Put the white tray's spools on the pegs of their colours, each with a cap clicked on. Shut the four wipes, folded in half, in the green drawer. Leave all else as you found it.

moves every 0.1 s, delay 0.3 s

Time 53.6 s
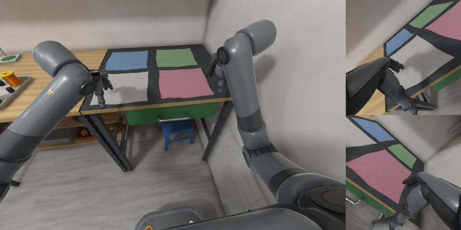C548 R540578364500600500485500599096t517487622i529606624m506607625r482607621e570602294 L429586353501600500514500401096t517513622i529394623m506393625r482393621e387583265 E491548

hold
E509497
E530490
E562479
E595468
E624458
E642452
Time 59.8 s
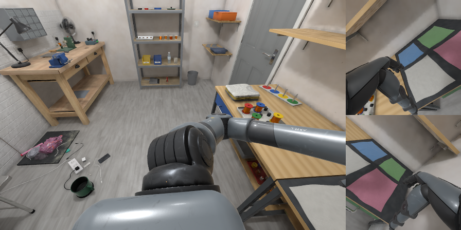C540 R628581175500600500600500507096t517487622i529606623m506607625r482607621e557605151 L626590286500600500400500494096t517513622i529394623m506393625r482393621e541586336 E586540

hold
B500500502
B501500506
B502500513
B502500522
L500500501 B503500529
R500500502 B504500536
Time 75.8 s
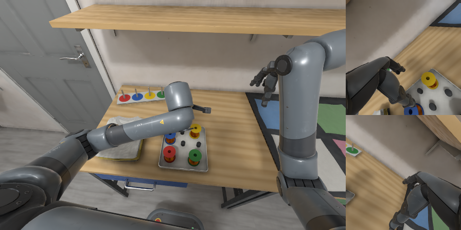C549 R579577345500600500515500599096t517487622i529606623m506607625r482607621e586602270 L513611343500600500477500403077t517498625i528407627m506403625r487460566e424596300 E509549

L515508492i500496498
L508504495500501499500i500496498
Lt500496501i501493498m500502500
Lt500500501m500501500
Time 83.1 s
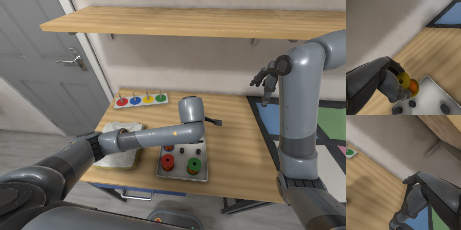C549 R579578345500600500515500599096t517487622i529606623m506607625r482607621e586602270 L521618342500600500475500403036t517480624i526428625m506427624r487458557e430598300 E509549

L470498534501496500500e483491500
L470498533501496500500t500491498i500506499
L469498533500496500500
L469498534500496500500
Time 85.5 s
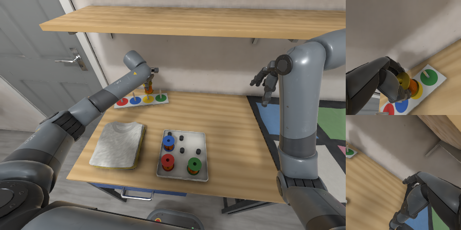C549 R579577345500600500515500599096t517487622i529606623m506607625r482607621e586602270 L461616408500600500500500400036t517480623i526428625m506427625r486457556e415581306 E509549

L491501511
L491501510
L495503506
L499504502
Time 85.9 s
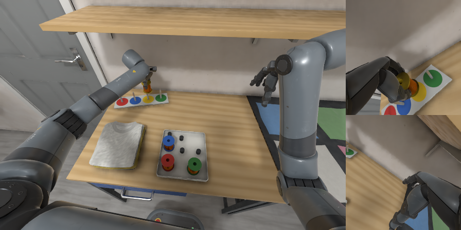C549 R579577345500600500515500599096t517487622i529606623m506607625r482607621e586602270 L458616412500600500500500400036t517480623i526428625m506427625r486457556e417580307 E509549

hold
hold
hold
hold
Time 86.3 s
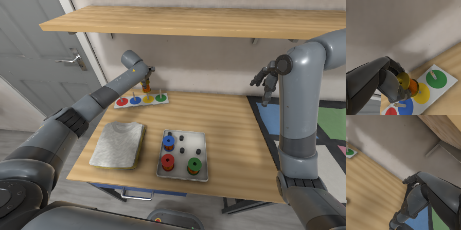C549 R579577345500600500515500599096t517487622i529606623m506607625r482607621e586602270 L457618414500600500500500400036t517480623i526428625m506427625r486457556e418579308 E509549

hold
L499498499
hold
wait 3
L500500499
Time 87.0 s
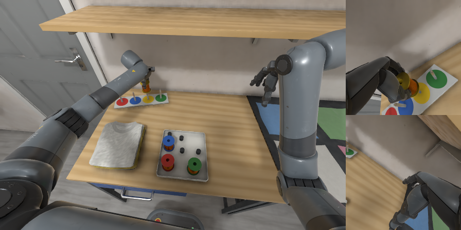C549 R579577345500600500515500599096t517487622i529606623m506607625r482607621e586602270 L456618414500600500500500400036t517480623i526428625m506427625r486457556e418579308 E509549

L500501499
L500502500
L500502500
L500502500
L500502499
L500502499
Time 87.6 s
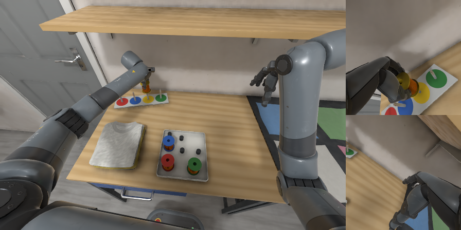C549 R579577345500600500515500599096t517487622i529606623m506607625r482607621e586602270 L456619414500600500500500400036t517480623i526428625m506427625r486457556e418579308 E509549

L500501499
L500501500
L500501500
L500501500
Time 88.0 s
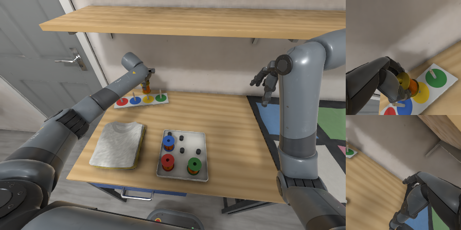C549 R579577345500600500515500599096t517487622i529606623m506607625r482607621e586602270 L456620414500600500500500400036t517480623i526428625m506427625r486457556e418580308 E509549

L500502499
L500502499
L500501499
L500501500
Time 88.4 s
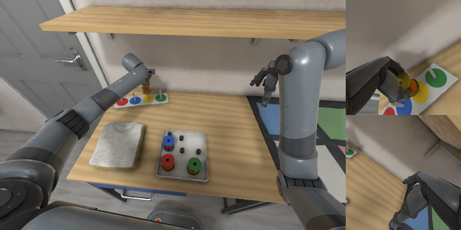C549 R579577345500600500515500599096t517487622i529606623m506607625r482607621e586602270 L456621414500600500500500400036t517480623i526428625m506427625r486457556e418580308 E509549

hold
hold
hold
L500500499
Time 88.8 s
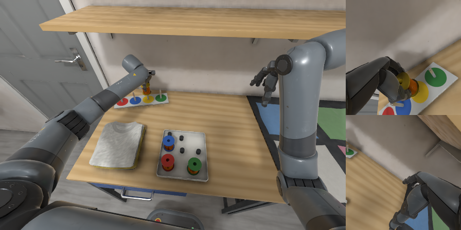C549 R579577345500600500515500599096t517487622i529606623m506607625r482607621e586602270 L456622414500600500500500400036t517480623i526428625m506427625r486457556e418581308 E509549

L500502499
L500504500
L500505500
L501505499
L500505499
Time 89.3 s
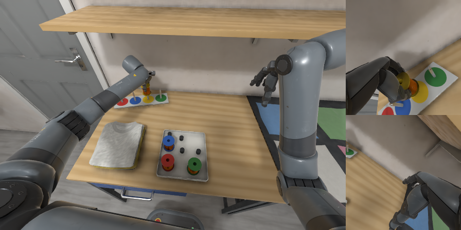C549 R579577345500600500515500599096t517487622i529606623m506607625r482607621e586602270 L456623414500600500500500400036t517480623i526428625m506427625r486457556e418581307 E509549

L500504500
L500504500
L500505499m500505498
L500505499
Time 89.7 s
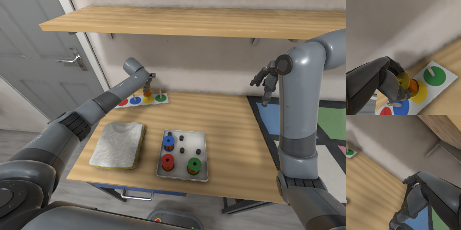C549 R579577345500600500515500599096t517487622i529606623m506607625r482607621e586602270 L456626414500600500500500400036t517480623i526428625m506427625r486457556e419582307 E509549

L500505500
L500504500
L500504500t501490498
L500505500
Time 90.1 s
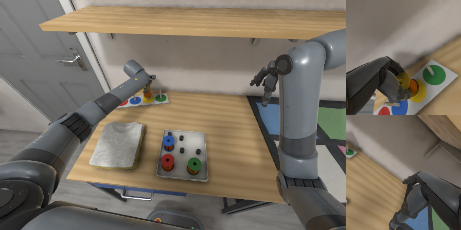C549 R579577345500600500515500599096t517487622i529606623m506607625r482607621e586602270 L456628414500600500500500400036t517480623i526428625m506428624r486457556e419583307 E509549

L500505500
L500505500t501489498i500506499m500506498
L500504500t501488498
L500505500t501487498i500507499
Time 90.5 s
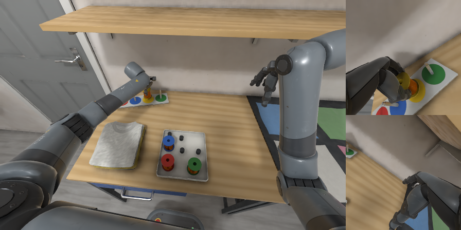C549 R579577345500600500515500599096t517487622i529606623m506607625r482607621e586602270 L456631414500600500500500400036t517480623i526428625m506428624r486457556e420584307 E509549

L500505500m500506498
L500505500
L499504500
L499502500
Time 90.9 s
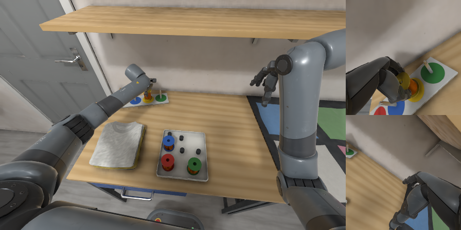C549 R579577345500600500515500599096t517487622i529606623m506607625r482607621e586602270 L456633414500600500500500400035t517480623i526428625m506428624r486457556e421585307 E509549

L500501500
L500502500t500488498i500506499
L500502501
L500501501
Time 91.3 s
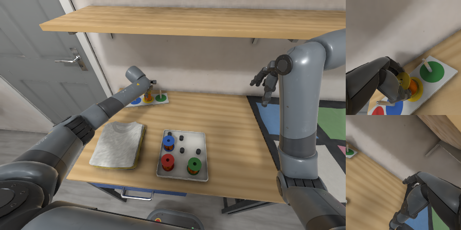C549 R579577345500600500515500599096t517487622i529606623m506607625r482607621e586602270 L456635414500600501500501400035t517480623i526428625m506428624r486457556e421585306 E509549

L500499500
L499499500
hold
hold
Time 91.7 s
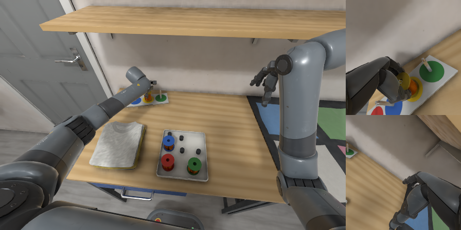C549 R579577345500600500515500599096t517487622i529606623m506607625r482607621e586602270 L456636414500600501500501400035t517480623i526428625m506428624r486457556e421586307 E509549

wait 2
L499500500t500491499i500504499m500504499
Lt500497500i500501500m500501500
Lt500501500i500499500m500499500
Lt500501500i500499500m500499500
Lt500501500i500498500m500498500
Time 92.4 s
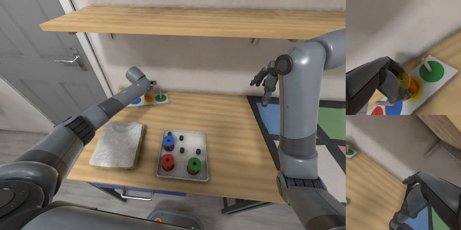C549 R579577345500600500515500599096t517487622i529606623m506607625r482607621e586602270 L456636414500600501500501400036t516481623i526428624m506428624r486457556e421586306 E509549

Lt500502500i500497500m500497500
Lt500505500i501493500m500494500r500501502
Lt500512500i501488500m500489500r500501505
Lt500513500i501487500m500487500r500501506
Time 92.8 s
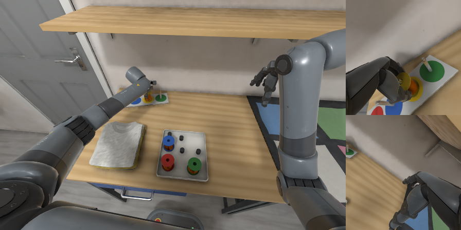C549 R579577345500600500515500599096t517487622i529606623m506607625r482607621e586602270 L456636414500600501500501400040t517483623i526426625m506426624r486457556e421586306 E509549

Lt500508500r500501505
Lr500501505
Lr500501504
Lr500501503
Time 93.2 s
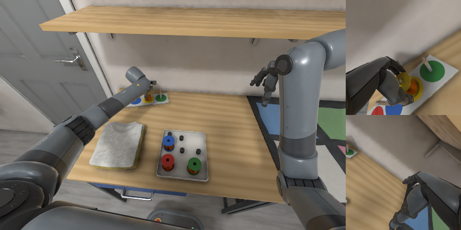C549 R579577345500600500515500599096t517487622i529606623m506607625r482607621e586602270 L456636414500600501500501400065t516495623i527413625m506414624r487458561e421585306 E509549

hold
Lr500500501
hold
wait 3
L500500500
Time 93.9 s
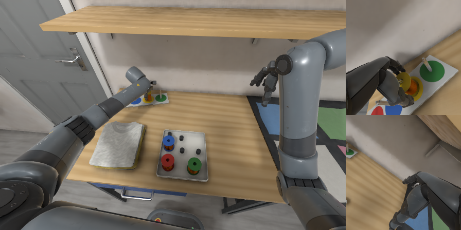C549 R579577345500600500515500599096t517487622i529606623m506607625r482607621e586602270 L456636414500600501500501400068t516496623i527411625m506411624r487460566e421586306 E509549

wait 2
L501490500m500499500
L501480500499500500500t500501500i500498500m500498500
L501468497
L503463492
L507472481500502500500t500501500
L512486469500505500500
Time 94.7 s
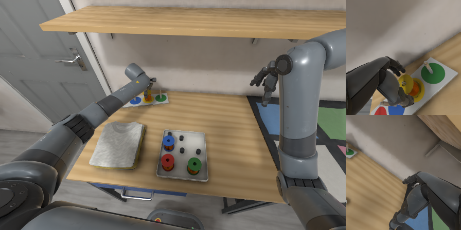C549 R579577345500600500515500599096t517487622i529606623m506607625r482607621e586602270 L456632414500600500501500400069t516496623i527411625m506410624r487460566e421584307 E509549

L515496462499506500500
L517500459499507500500
L518502458499507500500e481507483
L518501458499506500500
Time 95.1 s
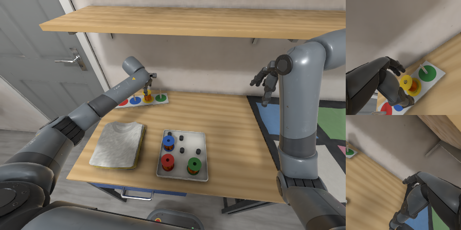C549 R579577345500600500515500599096t517487622i529606623m506607625r482607621e586602270 L460621405500600500496500400071t516497623i528409625m506409624r487460566e414584304 E509549

L519501458499506500500
L518502458499506500500
L518502458499506500500
L518501458499506500500
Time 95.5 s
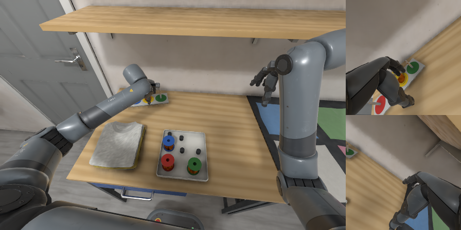C549 R579577345500600500515500599096t517487622i529606623m506607625r482607621e586602270 L468621387500600500487500401071t516497623i528409625m506409624r487460566e406587297 E509549

L518501458500506499500
L518502458500506500500
L518501458499506500500e494503490
L518500459499506500500
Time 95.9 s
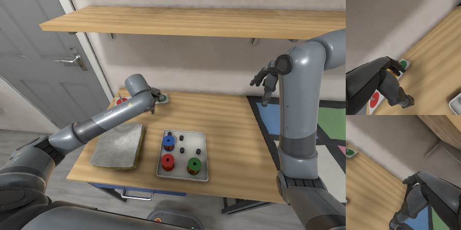C549 R579577345500600500515500599096t517487622i529606623m506607625r482607621e586602270 L476621369500600500478500402071t516497623i528409625m506409624r487460566e402591290 E509549

L518501459499507500500
L518501459499507500500
L518500459499506500500
L518501460500506500500
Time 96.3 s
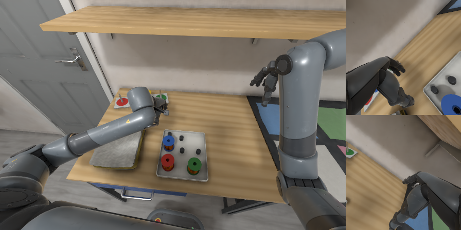C549 R579577345500600500515500599096t517487622i529606623m506607625r482607621e586602270 L484621351500600500469500405071t516497623i528409625m506409624r487460566e399593285 E509549

L515505466500505500500
L511510474499504500500
L506514486
L503515496
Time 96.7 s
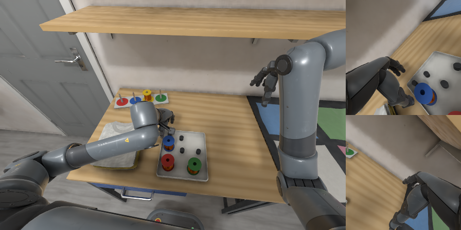C549 R579577345500600500515500599096t517487622i529606623m506607625r482607621e586602270 L491622334500600500460500408071t516497623i528409625m506409624r487460566e399596282 E509549

L501511500
L500504500
hold
hold
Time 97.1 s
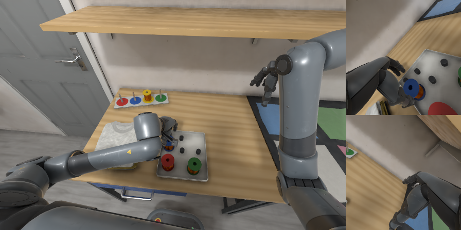C549 R579577345500600500515500599096t517487622i529606623m506607625r482607621e586602270 L494627329500600499458499409071t516497623i528409625m506409624r487460566e399599279 E509549

L500503499
L499508498501500500500t501499500i500501500m500501500
L499513497
L499516497
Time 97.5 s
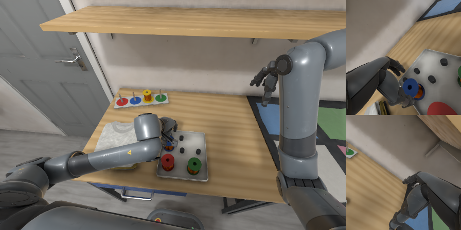C549 R579577345500600500515500599096t517487622i529606623m506607625r482607621e586602270 L494628329500600499458499409071t516497623i528409625m506409624r487460566e399599278 E509549

L500518498t500499500i500501500
L500518500
L500514500
L500509500500500499500
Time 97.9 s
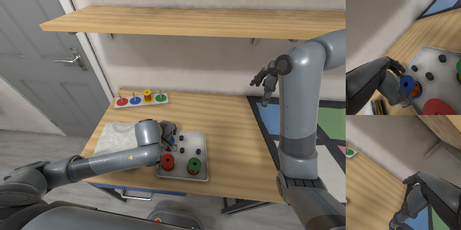C549 R579577345500600500515500599096t517487622i529606623m506607625r482607621e586602270 L493634328500600500458500409070t517496623i528410625m506410624r487460566e399600276 E509549

L500504500e498499500
Le498498502
L500500500
hold
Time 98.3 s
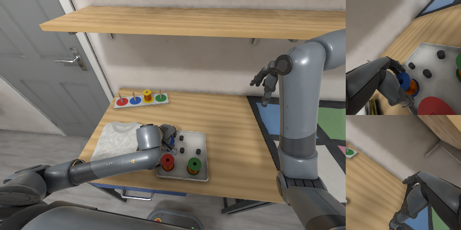C549 R579577345500600500515500599096t517487622i529606623m506607625r482607621e586602270 L493639328500600500458500409069t517496623i527411625m506410624r487460566e398601273 E509549

Lt500496500i500503500m500503500
Lt500491500i499508500m500509500
Lt500487500i499512500m500512500
Lt500488500i499512500m500512500
Lt500489500i499511500m500511500
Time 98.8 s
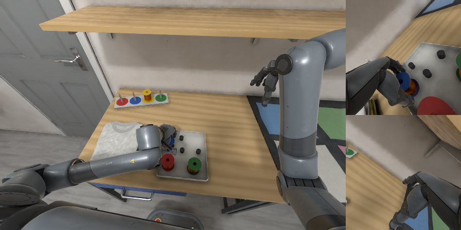C549 R579577345500600500515500599096t517487622i529606623m506607625r482607621e586601270 L493639328501600500458500409068t517495623i527411625m506411624r487460566e398601274 E509549

Lt500495500i500503500m500503500
Lt501486498i500505499m500505499r500500497
Lt502476494i499510498m500509497
Lt502474492i499513497m500511496r500500497
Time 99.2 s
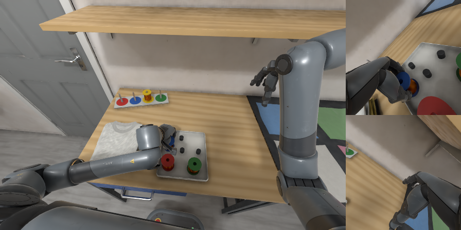C549 R579577345500600500515500599096t517487622i529606623m506607625r482607621e586602270 L493639328501600500458500409043t517483623i526423625m506423624r487460566e398601274 E509549

Lt503473492i499517496m500515496r500500497
Lt502475493m500514496r500500497
Lt503477494i499516497r500500497
Lt502479495i499513498m500511497r500500497
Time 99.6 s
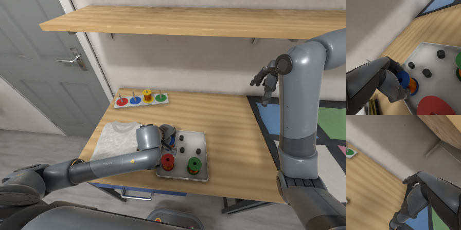C549 R579577345500600500515500599096t517487622i529606623m506607625r482607621e586601270 L493639328501600500458500409034t517477623i526426624m506427624r487459564e398601274 E509549

Lt502482496i499511498m500509498
Lt502484496i499510498m500508498r500499497
L500498500t502487497i499508498m500507498
L500490500t502488498i499508499
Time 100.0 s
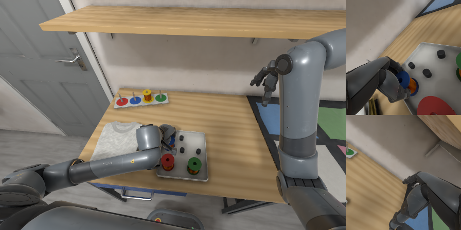C549 R579577345500600500515500599096t517487622i529606623m506607625r482607621e586602270 L493639328501600500458500409034t517478623i526427625m506428624r487459560e398601274 E509549

L500479500r500499499
L500467499t501485497i499510498
L499458500r500499499
L495457507i499509498
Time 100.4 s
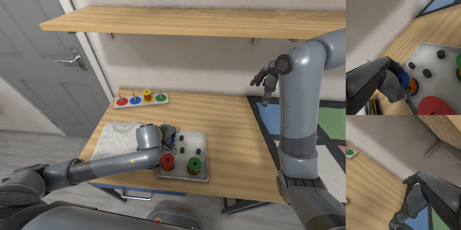C549 R579577345500600500515500599096t517487622i529606623m506607625r482607621e586601270 L493638328501600500458500409035t517479623i526427624m506428624r487458557e398600274 E509549

L489463515t502485497
L482477525500497501500e493485509
L477490532500494501500e492487504
L475497536500493500500e492490501
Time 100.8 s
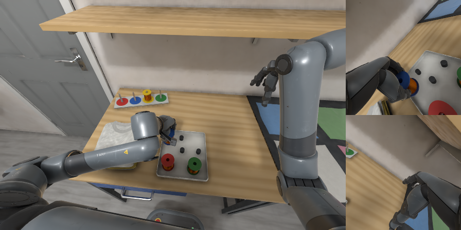C549 R579577345500600500515500599096t517487622i529606623m506607625r482607621e586601270 L492622329501600500458500409035t517479623i526427624m506428624r486457556e398597279 E509549

L474499537500493500500
L474498537501494500500
L474498537501494500500
L474498537501494500500
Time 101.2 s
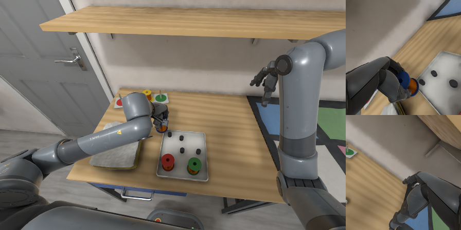C549 R579577345500600500515500599096t517487622i529606623m506607625r482607621e586602270 L484616342500600500464500407035t517479623i526427624m506428624r486457556e395592281 E509549

L474499536500495500500
L474499537500495500500
L474498537501494501500
L475498537501494501500
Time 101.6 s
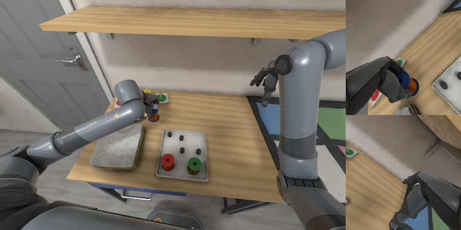C549 R579577345500600500515500599096t517487622i529606623m506607625r482607621e586602270 L472616358500600500473500404035t517479623i526427624m506428624r486457556e394589282 E509549

L475498536500494500500
L475498536500494500500
L474498536501494500500
L474499536501495500500
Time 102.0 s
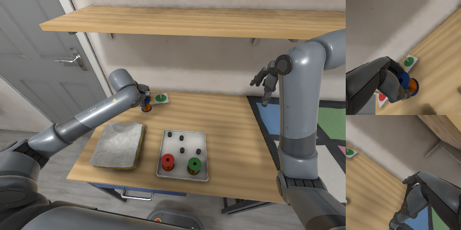C549 R579577345500600500515500599096t517487622i529606623m506607625r482607621e586602270 L462616372500600500480500402035t517479623i526427624m506428624r486457556e395587286 E509549

L474498537501495500500
L475498537501494500500
L476498536501494500500
L477498534501495501500
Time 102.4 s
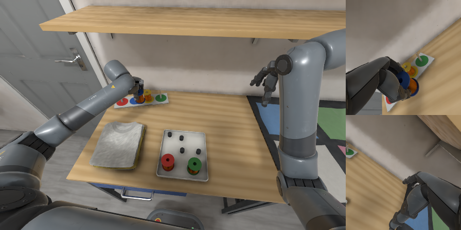C549 R579577345500600500515500599096t517487622i529606623m506607625r482607621e586602270 L450616390500600500489500401035t517479623i526427624m506428624r486457556e398585291 E509549

L480499529500496501500
L486503519501497500500
L493507509501498500500
L498505503
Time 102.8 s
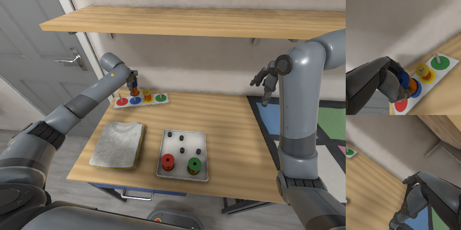C549 R579577345500600500515500599096t517487622i529606623m506607625r482607621e586602270 L439616405500600500497500400035t517479623i526427624m506428624r486457556e404581298 E509549

hold
L501499499
hold
hold
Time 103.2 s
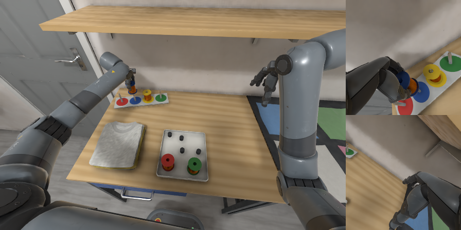C549 R579577345500600500515500599096t517487622i529606623m506607625r482607621e586602270 L435618411500600500501500400035t517479623i526427624m506428624r486457556e407581301 E509549

L500500500
L500501500
L500502500
L500502500
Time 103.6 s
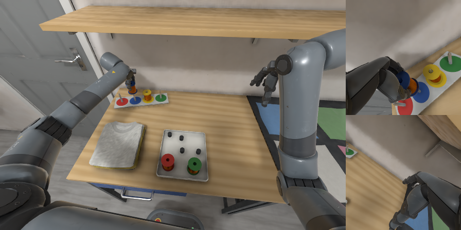C549 R579577345500600500515500599096t517487622i529606623m506607625r482607621e586602270 L435618411500600500501500400035t517479623i526427624m506428624r486457556e407581301 E509549

L500502500e498498500
L500502500
L500501500
L501502499
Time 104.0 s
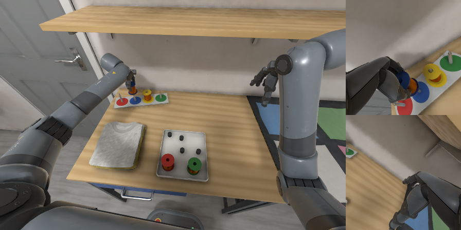C549 R579577345500600500515500599096t517487622i529606623m506607625r482607621e586602270 L435619411500600500501500400035t517479623i526427624m506428624r486457556e407581301 E509549

L501502499
L500502499
L500502500
L500502500
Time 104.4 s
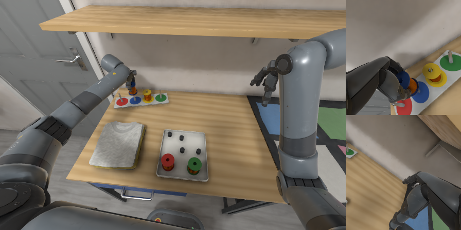C549 R579577345500600500515500599096t517487622i529606623m506607625r482607621e586601270 L435621411500600500501500400035t517479623i526427624m506428624r486457556e407581301 E509549

L500502500
L500502499
L500503499
L500504500
